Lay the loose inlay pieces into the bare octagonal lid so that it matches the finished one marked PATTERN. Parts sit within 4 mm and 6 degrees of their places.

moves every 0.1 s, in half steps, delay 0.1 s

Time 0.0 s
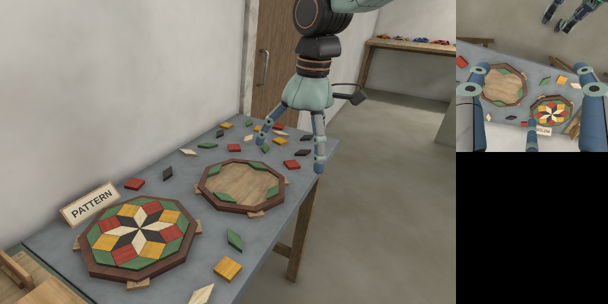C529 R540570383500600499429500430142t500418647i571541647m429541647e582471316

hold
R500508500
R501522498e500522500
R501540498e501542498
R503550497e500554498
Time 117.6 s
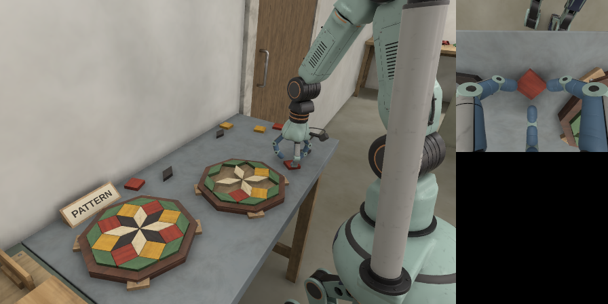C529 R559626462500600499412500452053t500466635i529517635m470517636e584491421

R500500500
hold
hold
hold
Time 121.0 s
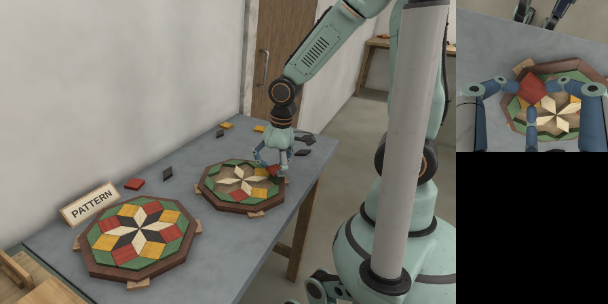C529 R539619435501600501425501433047t500469634i527515633m472515633e587488411

R474512463
R488508485498496500500m505498499
R497506495498498500500
hold
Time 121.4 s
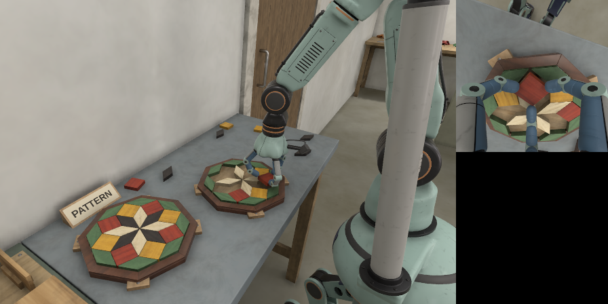C529 R534621428501600500430501429047t500469634i527515633m472515633e583489411

hold
hold
hold
R500502500502496501500m506499498
R501504498504494501500
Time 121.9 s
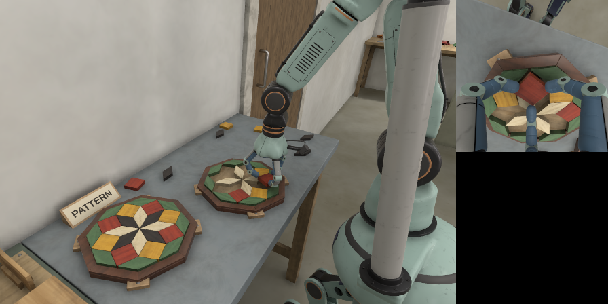C529 R534622428500600500430500429047t500469634i527515633m472515634e583489412

R501506498
R500508500
R500508502500498500500i496499498
R500506502
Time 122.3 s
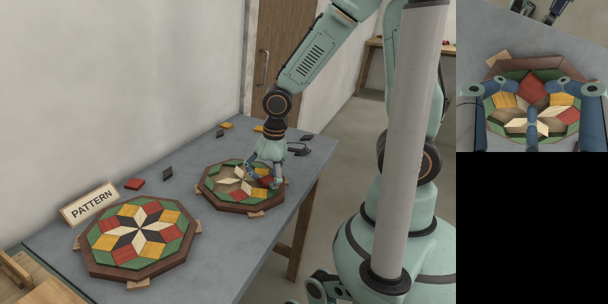C529 R534623427500600502432501427047t500469634i527515633m472516634e582489412

R500504500
R502504500m505497497
hold
R500500500
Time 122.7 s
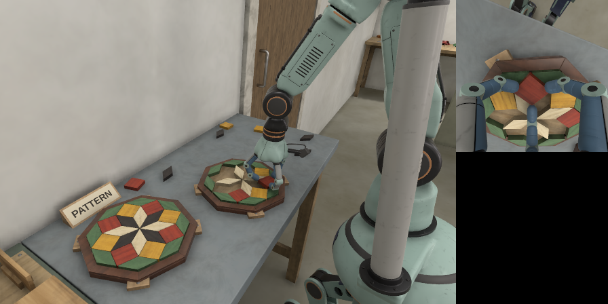C529 R535624427500600502432501426047t500469634i527515633m472516634e581489412

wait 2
Ri497500499m503498499
Rt500501500i499500500m501499500
Rt500499501i501501500m499501501
Rt500498502i502501500m498501502
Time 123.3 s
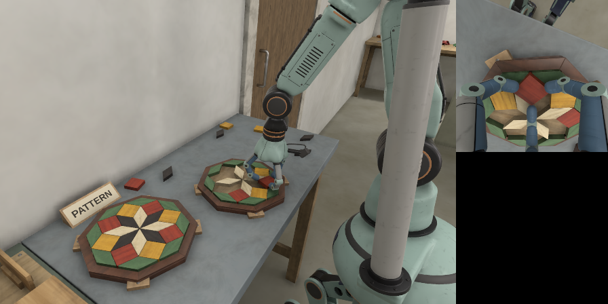C529 R535624427500600502432501426047t500468634i526515633m472516634e581489412

Rm498501502
Rt500499500i503501502m499501501
R500498500t500499500i502501503
R500492500t500499499
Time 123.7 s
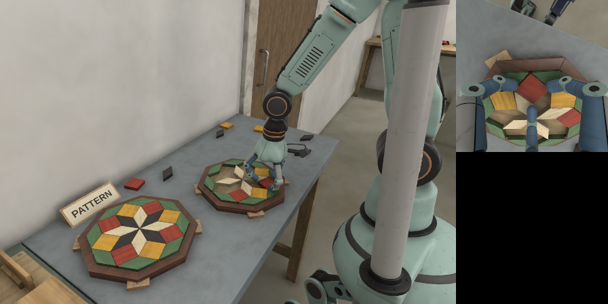C529 R535624427500600502432501426052t500467636i529517635m471517635e582489412

R500486500
R500480500
R500480500
R500488500
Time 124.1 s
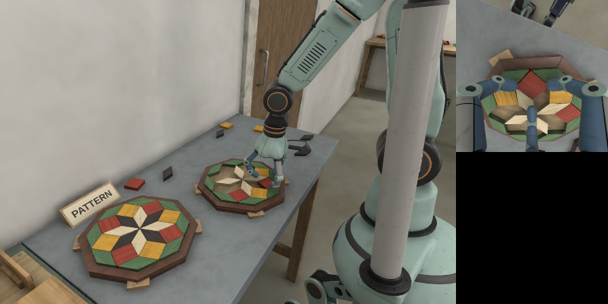C529 R535620427500600502432501426053t500466635i530517636m471517635e584488411

hold
hold
hold
R504496516500504500500t500499502i501501502m498501502
R507494535500508500500
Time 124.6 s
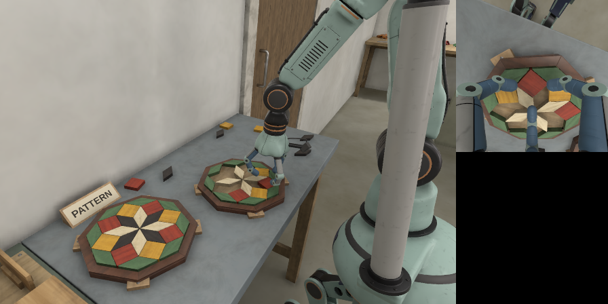C529 R535620427500600502432501426053t500466635i530517636m471517635e585488410

R514496573500518500500t500499501i501501501
R523498608500526500500
R528498627500532500500
R529500631500534500500
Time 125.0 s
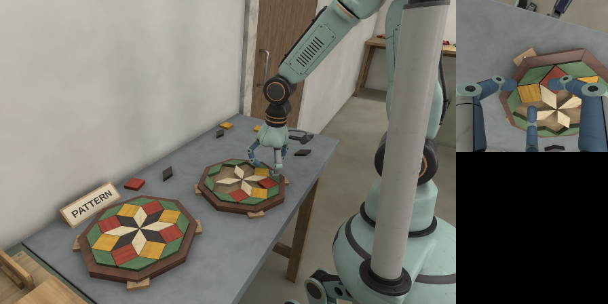C529 R537619442500600501424500435056t500465637i531518637m469518637e585489413

R530500633502534500500
R530500633502532500500
R530500633502532500500
R530500633502534500500
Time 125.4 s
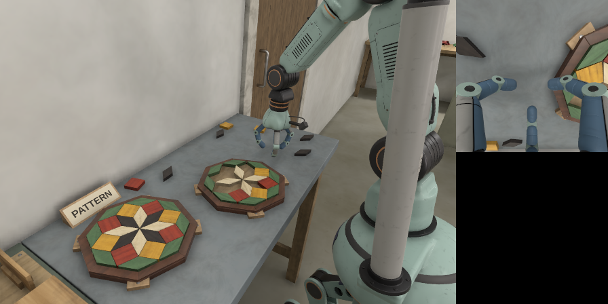C529 R543618470499600500410500456056t500465637i531518637m469518637e581492423

R530500633501534498500
R529502631500534498500
R530502633500534500500
R527502631502532500500
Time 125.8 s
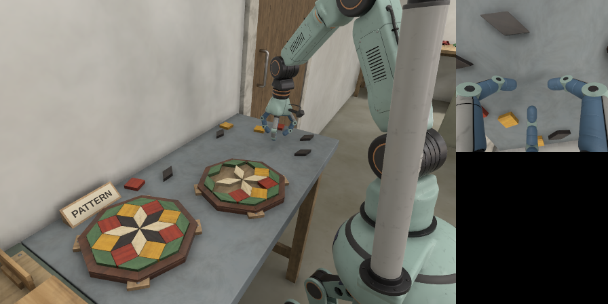C529 R549618499500600500402500480056t500465637i531518637m469518637e578500439

R527506631502532500500
R528514627502532500500
R524524611502528500500
R520532594502524500500
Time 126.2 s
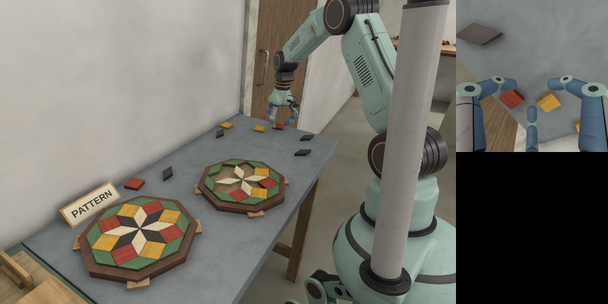C529 R555620527500600499400500504056t500465637i531518637m469518637e578512456

R511530561502516500500
R506524532502508501500
R501514510
hold
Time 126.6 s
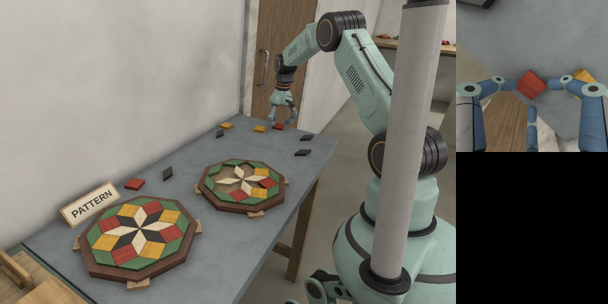C529 R558626541500600499401500516056t500465637i531518637m469518637e578523467

hold
hold
R500500500
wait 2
R500508500
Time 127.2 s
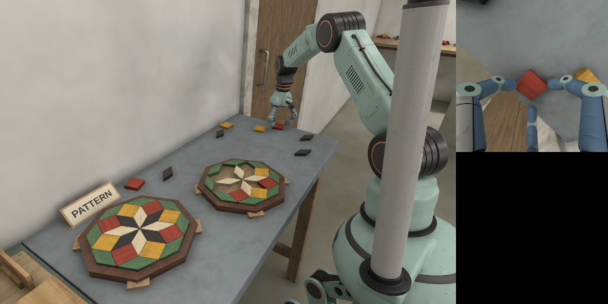C529 R558627541500600500401500516056t500465637i531518637m469518637e578524467

R500514500500502500500
R498516500
R498512500
hold
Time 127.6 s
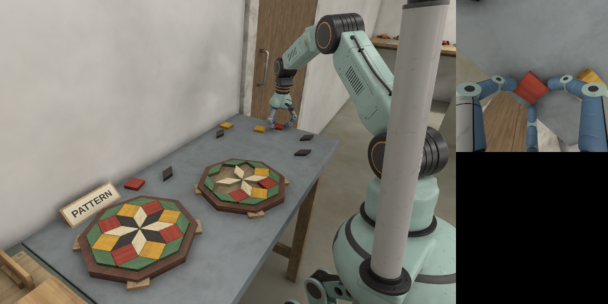C529 R558629541500600500401500517056t500465637i531518637m469518637e578525468

hold
hold
Rt500506496i496497495m505497495
hold
Ri496498496
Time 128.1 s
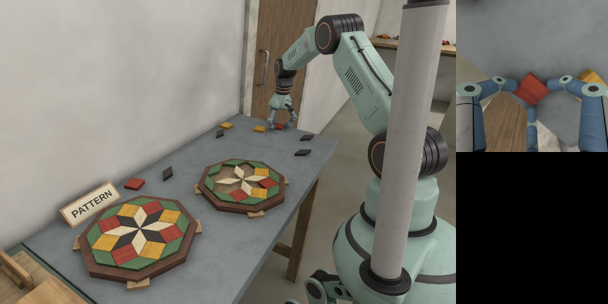C529 R558630541500600500401500517051t500468635i529517635m471517635e578525468

Rt500499501i499500500m500500501
Ri497499500m503499500
Rt500500502i496498500m504498500
Rt500502500i495497498m505498498
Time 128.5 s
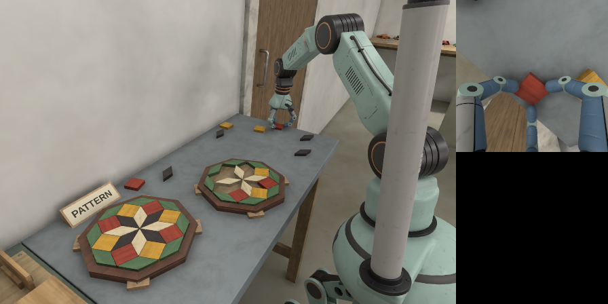C529 R558629541500600500401500517048t500468635i528516634m472515634e578525468

Rt500502499
hold
hold
R502486500
R500470498
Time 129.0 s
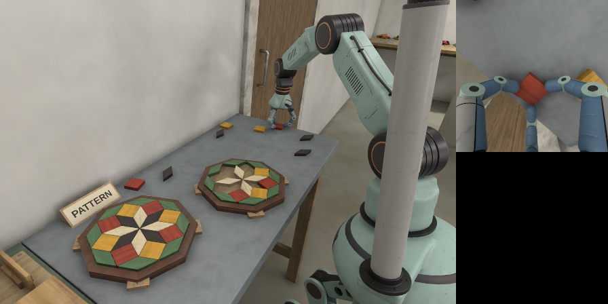C529 R558629541500600500401500517047t500469634i528515634m473515634e578525468

R494460485500502500500i495499498
R486458469500506500500
R471466435500512500500m504497498
R457476404498518500500
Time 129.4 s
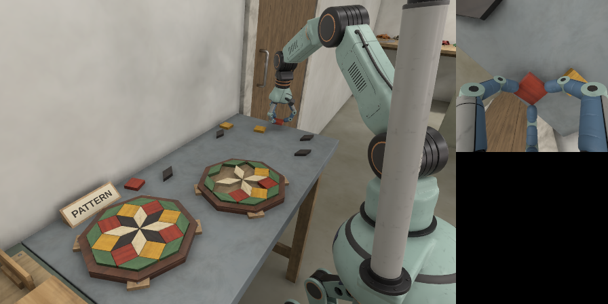C529 R556621536500600500402500520047t500468634i527515633m473516634e578520463

R451484387498520499500
R449490381500522498500
R449496381500522500500
R449498379498524500500
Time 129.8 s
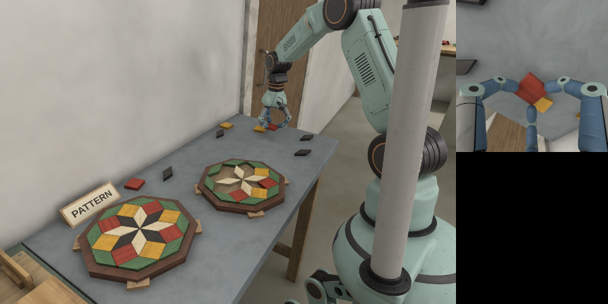C529 R546618512501600501406500535047t500468635i527515633m472515634e575507449

R449500381498522500500
R447500379498522500500
R446500378496522501500
R447500379497522503500
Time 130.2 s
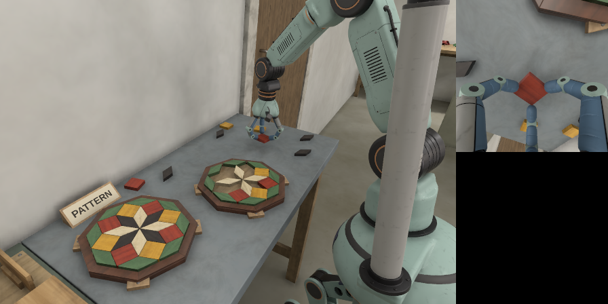C529 R535618486501600501414500551047t500468635i527515633m472515634e574499434

R449504381499522502500
R450506385498522500500
R453510396498520500500
R462512415498516500500
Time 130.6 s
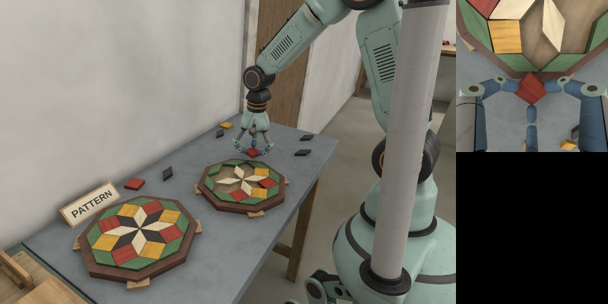C529 R524619460501600501423500564047t500468635i527515633m472515634e573495424

R476512448498510500500
R489510474
R496506491498502500500
hold
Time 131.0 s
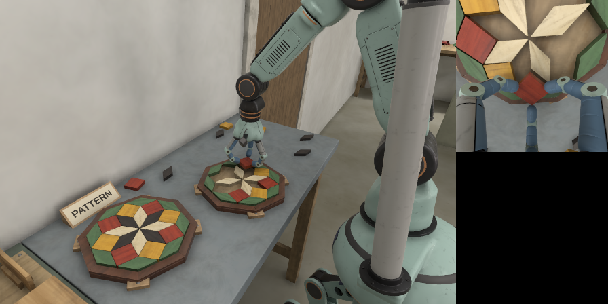C529 R520621450501600500428500569047t500468635i527515633m472515634e571495421

hold
hold
hold
R496504501500496498500i497500499m504496497
R495506503499494496500
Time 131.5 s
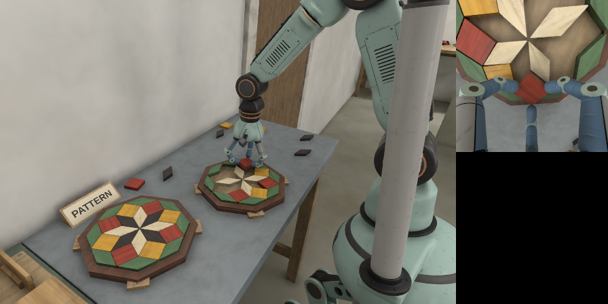C529 R520621450501600500427501569047t500468635i527515633m472515633e570495421

R497508503
R500510500
R500510500
R500508500
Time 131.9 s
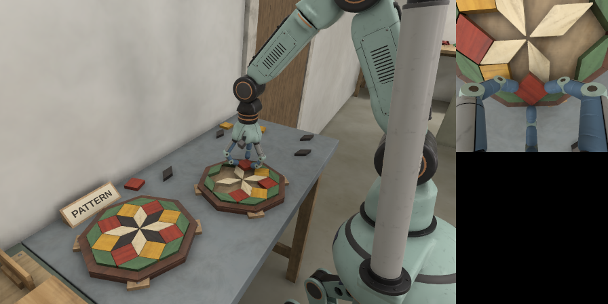C529 R519623450502600500426502567047t500468635i526515633m472515633e569496422

R500506500
R500504500
hold
hold
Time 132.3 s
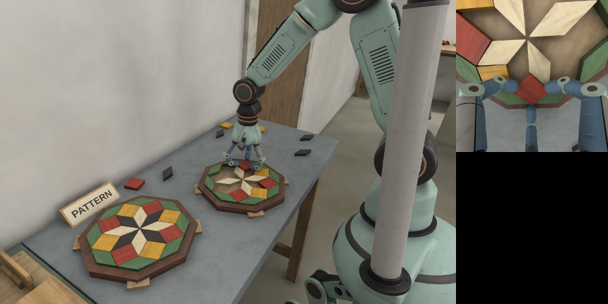C529 R519624450502600500426502567047t500468635i526515633m472515633e568497423

Ri498499500m504498499
Rt500501500i499500500m501499500
Rt500499501i501501500m499501500
Rt500497503i502501501m498501502
hold
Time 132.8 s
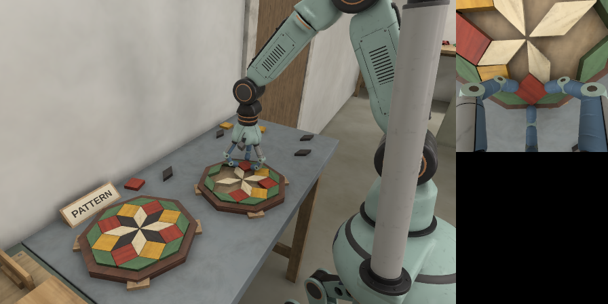C529 R519624450502600500426502567048t500468635i527515633m472515633e568497423

Rt500500499i503502502m498501502
Rt500500499m499501501
R500494500
R499486502500498500500m500501500
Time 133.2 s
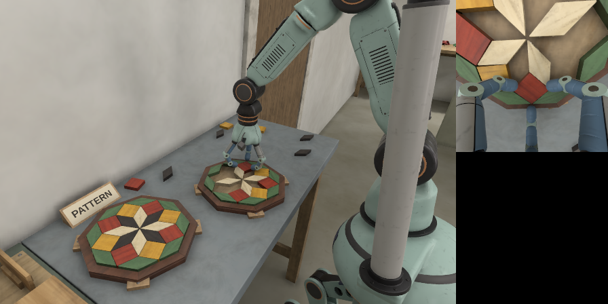C529 R519624450502600500426502567052t500466636i529517635m470516635e568497423

R495480514500496500500
R489478532500494500500
R476482568500488500500
R466488602500482500500
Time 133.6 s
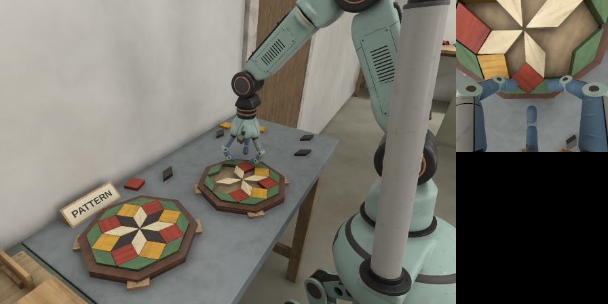C529 R517620455502600500423502564053t500466636i530517635m470517635e569496423

R460494619500480500500t500500499
R458496626500478502500
R457500624502478501500
R459502624502480501500
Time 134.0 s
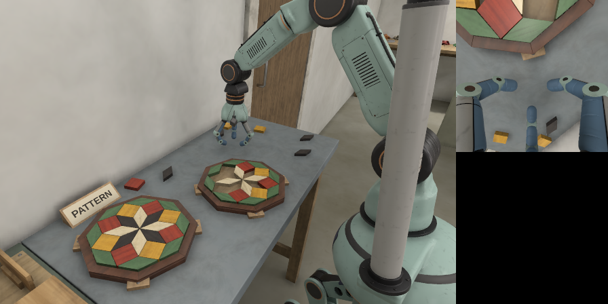C529 R507619484502600499413502550053t500466635i530517635m470517635e560507437

R459508624502478501500
R459514622502478501500
R463524606500482502500
R470530586500486502500
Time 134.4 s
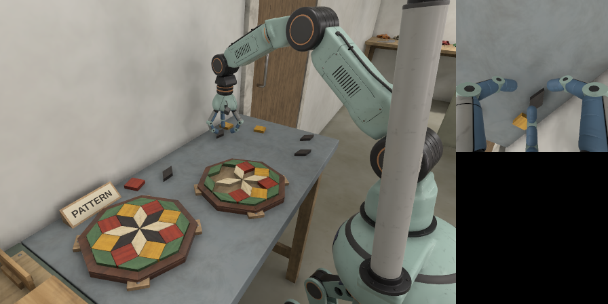C529 R499621507501600499407501537053t500466635i530517635m470517635e554520449

R479528557502490501500
R489524530502494501500
R496512509
hold
